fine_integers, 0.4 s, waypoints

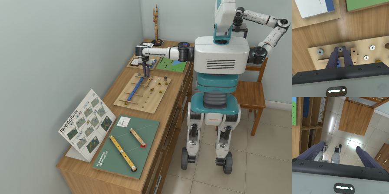R 417 -143 331, 0 0 -100, 0 -100 0, 128. L 370 577 24, 0 0 -100, -22 -98 0, 19. Base. Camera -1398 183 1344, 73 18 -66, 17 -98 -8
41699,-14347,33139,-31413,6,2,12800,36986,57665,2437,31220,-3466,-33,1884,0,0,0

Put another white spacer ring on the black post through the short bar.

41698,-14346,33139,-31414,5,3,12800,36372,57799,6162,31220,-3465,-32,1103,-1,0,-1
